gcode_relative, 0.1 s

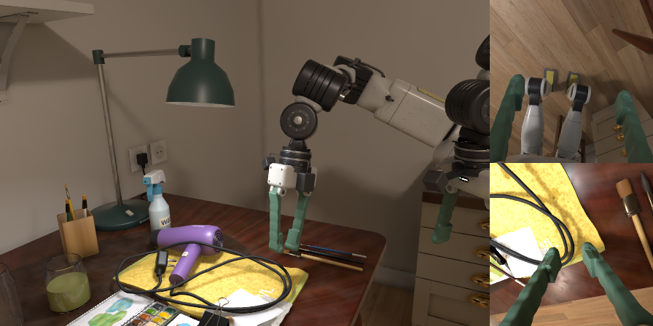R 712 -231 78, 20 16 -97, -88 -40 -25, 30. L 458 -28 115, -9 0 -100, 0 -100 0, 124. Camera 946 408 441, -23 -94 -27, -97 25 -4

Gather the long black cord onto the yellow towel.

T1 G91 G1 X2.1 Y0.2 Z-4.0 A-0.2 B-0.5 C0.5 S36.7
